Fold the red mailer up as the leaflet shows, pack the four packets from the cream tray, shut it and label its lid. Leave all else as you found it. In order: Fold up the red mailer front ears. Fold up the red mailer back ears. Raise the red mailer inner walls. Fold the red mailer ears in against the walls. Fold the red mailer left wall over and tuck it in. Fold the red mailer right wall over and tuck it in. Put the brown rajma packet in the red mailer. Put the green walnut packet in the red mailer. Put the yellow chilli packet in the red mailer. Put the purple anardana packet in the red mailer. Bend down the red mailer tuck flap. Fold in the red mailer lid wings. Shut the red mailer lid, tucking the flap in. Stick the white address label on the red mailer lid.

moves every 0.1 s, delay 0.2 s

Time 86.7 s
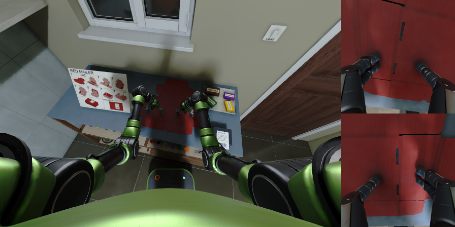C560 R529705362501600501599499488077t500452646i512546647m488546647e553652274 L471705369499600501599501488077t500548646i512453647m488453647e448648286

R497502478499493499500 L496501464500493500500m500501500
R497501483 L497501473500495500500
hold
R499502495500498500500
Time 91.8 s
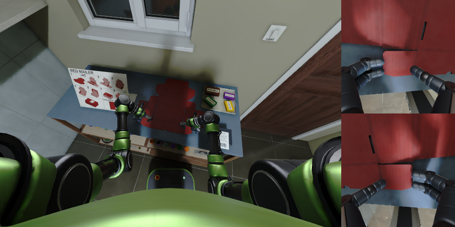C560 R534704334484599504596516478048t500468630i512534632m488534632e556657241 L454704352517599497596483478049t500532629i512466632m488466631e442653272

R486469502507499534500i500493498m500493498 L515470497497492465500i500507498m500508498
R481472503508500535500i500493499m500492499 L520472496495494464500i500507498m500509498
R476477504507500534500i500494500 L525477494494496466500i500506499m500509500
R471485505505500526500i500496501 L530484493494500473500
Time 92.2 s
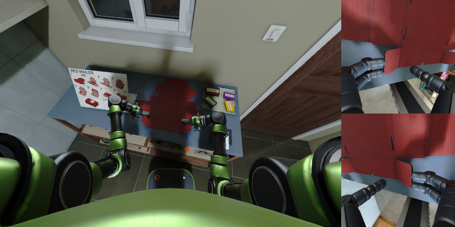C560 R530693335455589511587546481045t500468630i512531629m488531629e556657241 L458693352546589497588454486046t500532629i512470630m488468629e439653273

R468493506504500518500i500499502m500499502 L533492492496503481500i500500501m500502503
R464502507i500502502m500502502 L535501491497507489500i500497501m500498504
R463512507i500505503m500505503 L537510490498509495500i500496501m500495504
R463519507500500500500i500505502m500505502 L536519490500508501500m500495503
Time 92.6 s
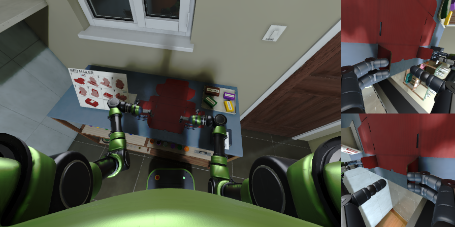C560 R521688337434573515572568484038t500468630i512524629m488524629e555657240 L467688350568573492572432490039t500532629i512474630m488477628e438653273

R466525506499500494500i500504502m500504501 L535525490501506506500m500495501
R472530504497500488500i500504501m500503500 L529529491503504512500m500496501
R479531503497500483500 L522531493504502517500i500499500m500496500
R487527502497500483500 L513528496504501518500
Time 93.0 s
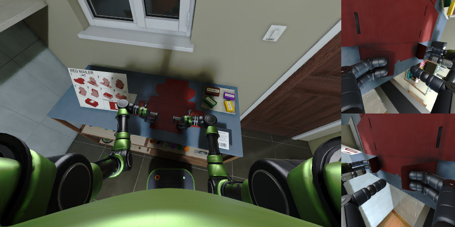C560 R509694339435574515573567484044t500468630i512529631m488529631e556657241 L478694346566574485572432484044t500532629i512470630m488472632e441653273

R494520501497501486500i500502500 L506520498503500515500m500497500
R502500499499501493500 L498500500502500507500
R511481497500500500500 L489480502500500500500m500498500
R524471494501500501500i500501500 L475471504500500498500
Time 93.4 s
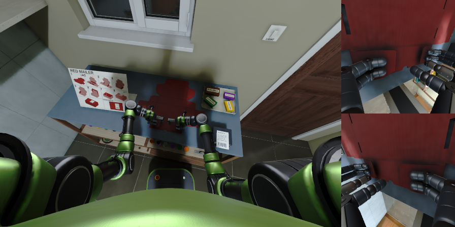C560 R505703340448585512583553481045t500468630i512531631m488531631e556657244 L482703345552585488582447481045t500532629i512470630m488469631e444654270

R535472491501500498500 L465472507502499501500
R536481492505502489500 L465481508509498507500m500500499
R531491495510504481500i500499500 L471491508518496513500m500501499
R523499498516506474500 L479499507525494517500
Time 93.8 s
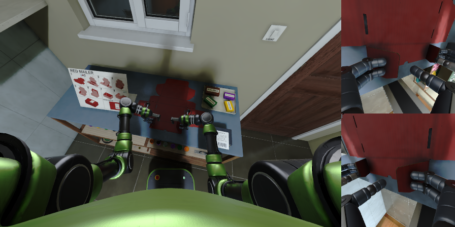C560 R513695338449585513583552482046t500468630i512532631m488531631e556657242 L475695347552585489583447481046t500532629i512470630m488468631e443654271

R517502500520507471500 L486503506530492519500m500501500
R513504501523508469500 L490504506533492519500
R511504502524508468500 L492504506534492519500
R510504503523508470500 L492504506533493518500
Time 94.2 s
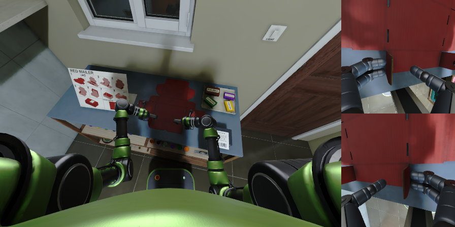C560 R521695338475592529594531483045t500468630i512531631m488531631e556657234 L468695350536592516592468475046t500532629i512470630m488469630e443655263

R509502503520506474500 L493504505529493516500
R506501502514504482500 L495502503520495512500
hold
R501499500504501496500 L499500500505499503500
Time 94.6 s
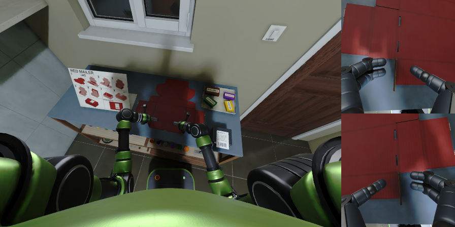C560 R525697340507586551598504479045t500468630i512531631m488531631e561655226 L465696354517586548597494476045t500532629i512470630m488469630e445657247

L500500500
R500500499
hold
hold
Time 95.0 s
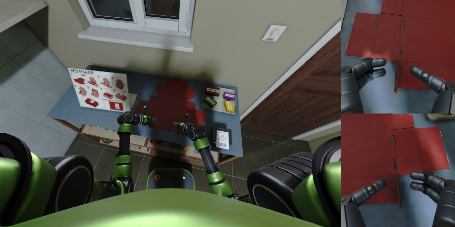C560 R525697340513583555597500478045t500468630i512531631m488531631e562655224 L464697354513583554597500477045t500532629i512470630m488469630e446657242

hold
hold
hold
L501500500
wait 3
Rt500505500i500495500m500496500 Lt500496500i500504500m500504500
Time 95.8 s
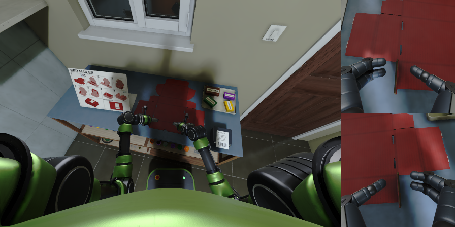C560 R525697340513583555597500478045t500468630i512531631m488531631e562655224 L465697354513583554597500477045t500532629i512470630m488469630e446657242

Rm500495500 Lt500495500i500505500m500505500
Rt500505500i500494500m500495500 Lt500495500i500505500m500505500
Rt500505500i500494500m500495500 Lt500495500i500505500m500505500
Rt500505500i500494500m500495500 Lt500495500i500505500m500505500
Rt500505500i500494500m500495500 Lt500495500i500505500m500505500
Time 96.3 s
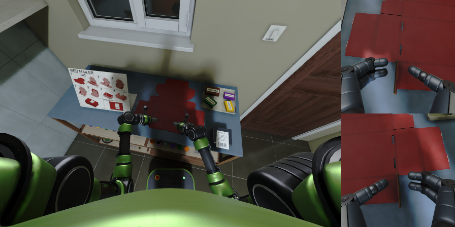C560 R525697340513583555597500478036t500473630i512526631m488527631e562655224 L465697354513583554597500477037t500527629i512474630m488473630e446657242

Rt500505500i500494500m500495500 Lt500495500i500505500m500505500
Rt500505500i500494500m500495500 Lt500495500i500505500m500505500
Rt500505500i500494500m500495500 Lt500495500i500505500m500505500
Rt500505500i500494500m500495500 Lt500495500i500505500m500505500
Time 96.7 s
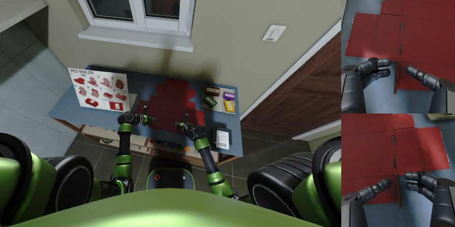C560 R525697340513583555597500478024t500479630i512519631m488521631e562655224 L465697354513583554597500477025t500521629i512479630m488479630e446657242

Rt500505500i500494500m500495500 Lt500495500i500505500m500505500
Rt500505500i500494500m500495500 Lt500495500i500505500m500505500
Rt500505500i500494500m500495500 Lt500495500i500505500m500505500
Rt500505500i500494500m500495500 Lt500495500i500505500m500505500
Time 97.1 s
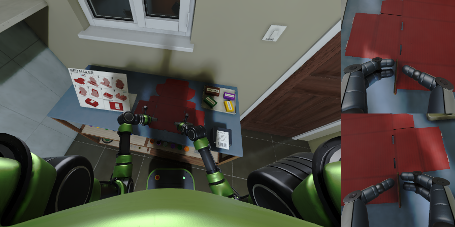C560 R525697340513583555597500478011t500485630i512512631m488515631e562655224 L465697354513583554597500477013t500515629i512485630m488485630e446657242

Rt500505500i500495499m500495500 Lt500495500i500505500m500505500
Rt500500499i500499499m500495500 Lt500495500i500505500m500505500
Rm500495500 Lt500501500i500499500m500505500
Rt500507496i500494497m500497498 Lt500497498i500502499m500502499
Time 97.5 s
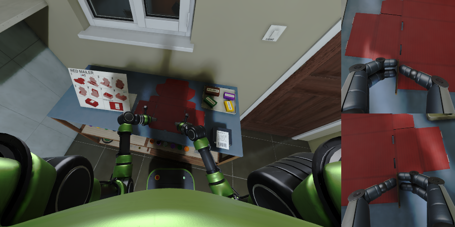C560 R525697340513583555597500478001t500490630i512507632m488509631e562655224 L465697354513583554597500477002t500510629i512491631m488491630e446657242

Rt500513492i500490494m500494495 Lt500491494i500507496m500505496
Rt500517489i500487492m500491493 Lt500486490i500511494m500508494
Lt500486489i500511493m500510493
Rt500514490 Lt500487490i500512493m500510494
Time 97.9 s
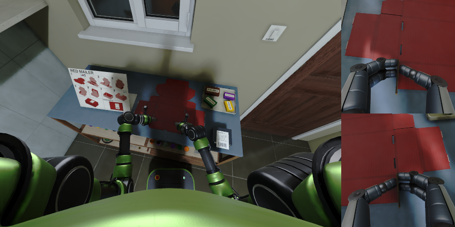C560 R525697340513583555597500478000t500491629i512507631m488506630e562655224 L465697354513583554597500477000t500508629i512492631m488493630e446657242

Lt500487491
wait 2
R502499493500497500500 L501499488500498500500
R504499486500495500500 L502499476500496500500
R505498480500494500500 L503499466500494500500
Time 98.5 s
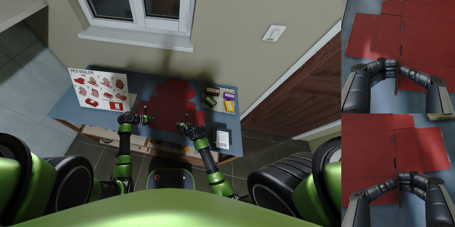C560 R525697340513583555597500478000t500492629i512507631m488506630e562655224 L465697354513583554597500478000t500507628i512492630m488493630e446657242

R506498478500493500500 L503498462500493500500
R506499478500493500500 L504498462500493500500
R506499478500492500500 L504499462500493500500
R506500478500492500500 L504499462500493500500
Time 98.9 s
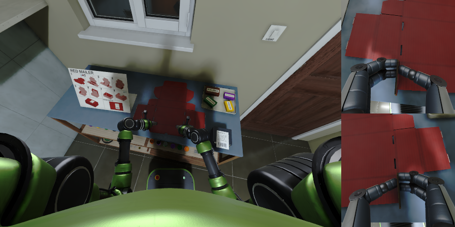C560 R527696335509583555599500484000t500492629i512507631m488506630e563654219 L465696345509583555599500484000t500507628i512492630m488493629e446656233

R506500478500492500500 L504499462500493500500
R505500478500493500500 L504499462500493500500
R505499479500493500500 L504499465500493500500
R503499485 L503500474
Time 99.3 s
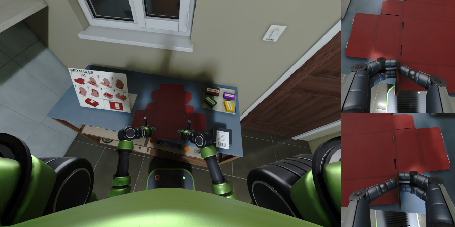C560 R528696328505583556600500492000t500492629i512507631m488506630e564652212 L466696333505583555600500492000t500507628i512492630m488493630e446653219

hold
hold
hold
hold
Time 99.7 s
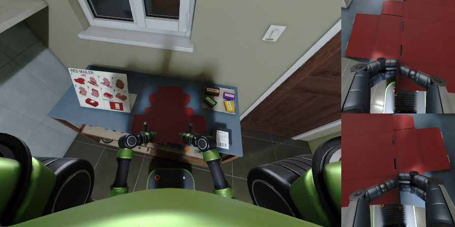C560 R529696324502583556600500497000t500492629i512507631m488506630e563650208 L467696326502583556600500497000t500507628i512492630m488493629e444650210

Rt500513491i500486491
hold
R500500500
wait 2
R500500500499500500500t500507496i500493496m500495497 L500499500499500500500t500494496i500506496m500505497
R500500500498500500500t500501500i500499500m500499500 L500499500498500500500t500499500i500501500m500501500
R500500500499499500500t500498500i500501500m500501500 L500499500499500500500t500501500i500499500m500499500
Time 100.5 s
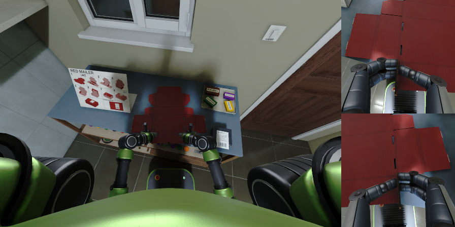C560 R529696324502583556600500497000t500492629i512507631m488506630e563650208 L467696325502583556600500497000t500507628i512492630m488493629e444649209

R500500502501499500500t500497500i500503500m500503500 L500500502501500500500t500502500i500497500m500497500
R501498515t500497499i500504499m500504499 L500498514t500503499i500496499m500496499
R502497531499500501500t500492500i500509500m500508500 L498498530499500499500t500508500i500492500m500492500
R508500550492499502500t500485500i500516499m500515500 L493500550492501498500t500517500i500485500m500484500
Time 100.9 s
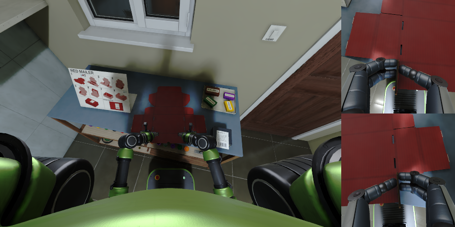C560 R529696324502583555600500498001t500490629i512508631m488508630e563650208 L467696326502584555600500497001t500509629i512490631m488491630e444650209

R516505564484499504500t500482501i500519500m500517501 L486505565484502496500t500519501i500483501m500483501
R523509575477498505500m500515501 L479509576476503495500t500514501m500486501
R528511581472497506500 L475512581472503495500i500493500
R528513581469498505500t500497500i500503500 L475514581469502496500t500503500m500496500
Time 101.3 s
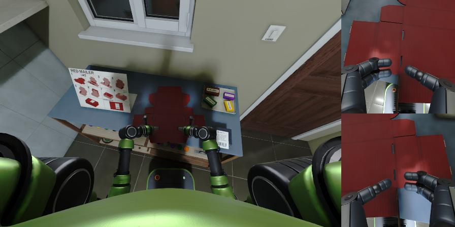C560 R531697337499586550600502498029t500476630i512523631m488521630e558655224 L466697338504587550600498497030t500524629i512477631m488478630e445655226

R525515578469499504500m500502500 L477515577469501497500
R520516566473499502500 L482516566473501499500i500499500
R515518551478500501500 L487518551478500500500
R509514532486500500500 L493515532486500500500
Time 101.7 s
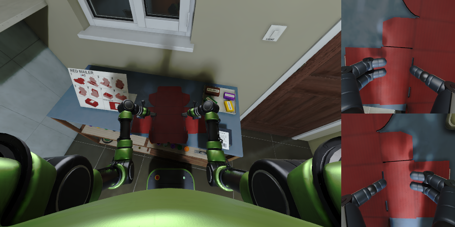C560 R540702360493598521600508499044t500469630i512530631m488530631e557655262 L459703362509598520600491496044t500531629i512470631m488470631e444655265

R505508515492500500500
hold
hold
L500499500
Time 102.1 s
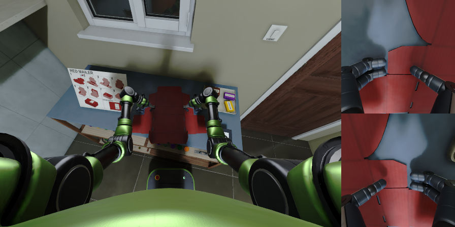C560 R543707372491600502600509498045t500469630i512531631m488530631e559647285 L456708374509600501600491497045t500531629i512470631m488470631e441646288

R500500500
hold
R499502501 L500502501
R499504501 L500504501
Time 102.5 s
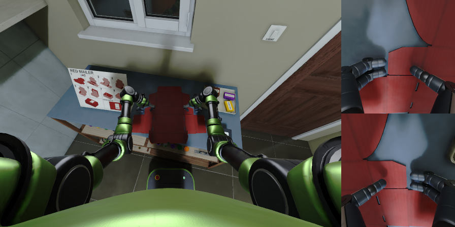C560 R544708374491600500600509498045t500469630i512531631m488530631e559646287 L456708375509600500600491498045t500531629i512470631m488470631e441646290

R495504501 L504504501
R490502500 L509502500
R489500500 L510500499
R492499499 L508499499
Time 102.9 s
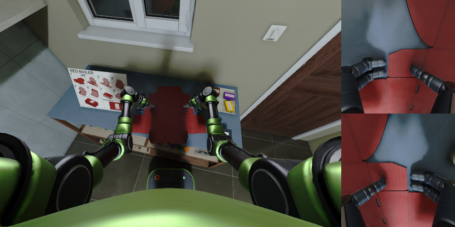C560 R543709374491600500600509498045t500469630i512531631m488530631e559646287 L456709376509600500600491498045t500531629i512470630m488470630e441645291

R496496499500500501500 L505496499
R497492499500500502500 L504492499500500498500i500502500
R497485499500500506500i500497499m500497499 L504485499500501494500m500503500
R496478499501500511500i500496499 L504478498500501489500i500504499
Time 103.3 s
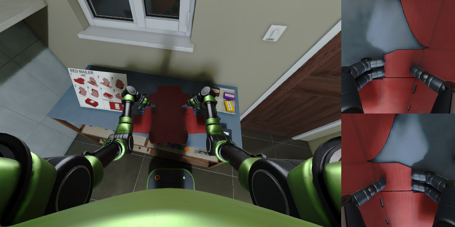C560 R541709374492600500600508498047t500469630i512533631m488533631e558646288 L458709376509600500600491498047t500531629i512467631m488467631e442645291

R494472499501500518500m500495499 L506473498500500482500m500505499
R492470499501500524500i500494499 L508470498499500476500i500506499
R489469499500500530500i500493498m500493498 L511469499499500470500m500507498
R485469499500500534500i500492498m500492498 L514469498499501465500i500508498
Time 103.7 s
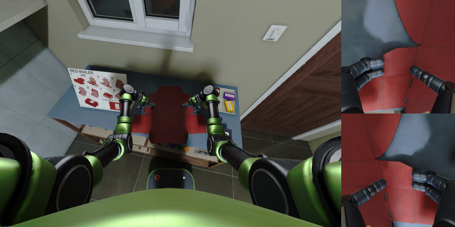C560 R540703374482598501598518498049t500469630i512534631m488534631e560646287 L459703376518598500598482497048t500531629i512466631m488466632e440645290

R480471499500499536500i500492498m500492498 L520471498500501464500i500508498m500508498
R476476499500499535500i500493499m500493499 L524475498499500465500i500508499m500507499
R471483499500500529500i500496501m500496501 L529483498499500472500
R467490499500500520500i500499502m500499502 L533490498499500480500
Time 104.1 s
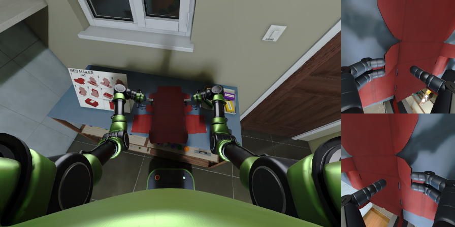C560 R536693375452588502588548498044t500469630i512530629m488530629e564645289 L463693377549587499587451497044t500531629i512470629m488470629e436644293

R463500499500500512500i500502503m500502503 L537500498500500488500i500499502m500499502
R462509499i500504503m500504503 L539509498i500496503m500497503
R462518499500500500500i500505503m500504503 L539519498500500499500i500495503m500495502
R464524499501500495500m500504502 L537524498500500505500i500495502m500496501
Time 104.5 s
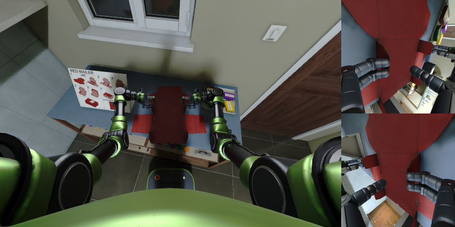C560 R526688375432573502573568499039t500469630i512525629m488525629e563644289 L473688376569572498572431498039t500531629i512476628m488475629e437643294

R470529498500500488500i500504501m500503501 L531529497500500512500m500497500
R477531499500501483500i500503500m500503500 L523531498500500517500i500496501m500498500
R485528499500501482500 L515528498501500518500
R491522499501500484500m500501499 L509522499501500516500
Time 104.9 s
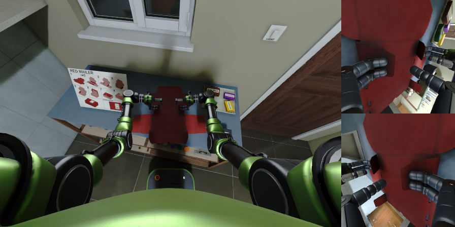C560 R514695375434575501575566499044t500469630i512529632m488529632e559644289 L484695375567575498575433498044t500531629i512471631m488471631e441644293

R500504499501500491500 L500504499501500509500i500498500
R508484499501500499500i500501499 L492484499500500501500
R521473499 L479473499500500498500
R533471498500500500500 L467471499500500500500
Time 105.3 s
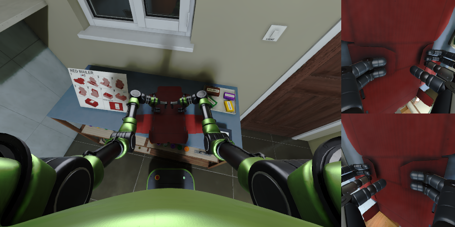C560 R511703375447585501585553498045t500469630i512531631m488531631e556645289 L488703375554584498584446498045t500531629i512469631m488470631e445644292

R537479497499500491500i500499500 L463479498500500509500
R535489495499500481500i500499500 L466489496500500519500i500501499
R528498494499500472500 L473498494500500528500
R521503492500500466500 L479504493501500534500
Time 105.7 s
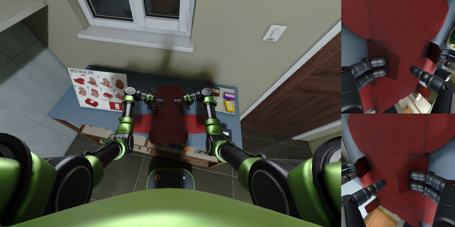C560 R519695375449586502586551498045t500469630i512531630m488531631e558646287 L479695375552585498585448498046t500531629i512468631m488470631e442645291

R516505492500500465500 L484505493501500535500i500501500
R512506492500500467500 L487506493501500533500
R509504495500501476500 L491504494501500524500
hold
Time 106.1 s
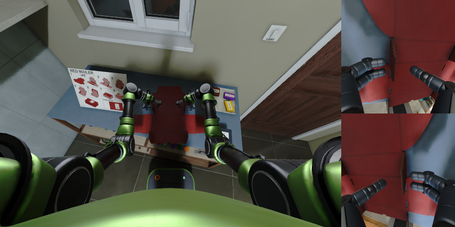C560 R528696372479598501598521498045t500469630i512531630m488531631e556647285 L471696374522598499598478497045t500531629i512469630m488470631e444647288

L498500498500500507500
hold
R500499498500500499500
L500499499500500500500
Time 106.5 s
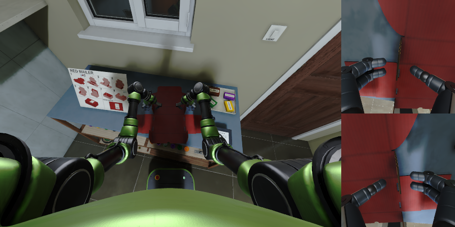C560 R530697371499600500600501497045t500469630i512531630m488531631e554647284 L468697373501600500600499497045t500531629i512470630m488470631e447647287

hold
hold
hold
Rt500505500i500495500m500495500 Lt500495500i500505500m500505500
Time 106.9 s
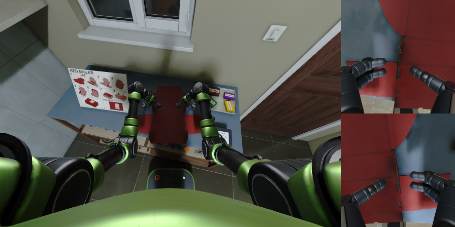C560 R530697371500600500600500497045t500469630i512531630m488531631e553647284 L468697373501600500600499497045t500531629i512470630m488470631e447647287

hold
Rt500505500i500495500m500495500 Lt500495500i500505500m500505500
Rt500505500i500495500m500495500 Lt500495500i500505500m500505500
Rt500505500i500495500m500495500 Lt500495500i500505500m500505500
Rt500505500i500495500m500495500 Lt500495500i500505500m500505500
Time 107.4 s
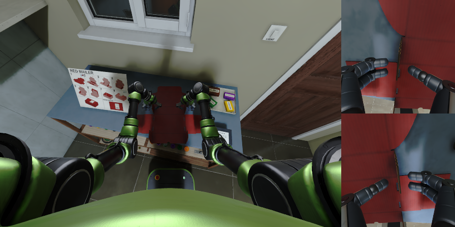C560 R530697371500600500600500497036t500473630i512526630m488526631e553647284 L468697373501600500600499497036t500527629i512474630m488474631e447647287

Rt500505500i500495500m500495500 Lt500495500i500505500m500505500
Rt500505500i500495500m500495500 Lt500495500i500505500m500505500
Rt500505500i500495500m500495500 Lt500495500i500505500m500505500
Rt500505500i500495500m500495500 Lt500495500i500505500m500505500
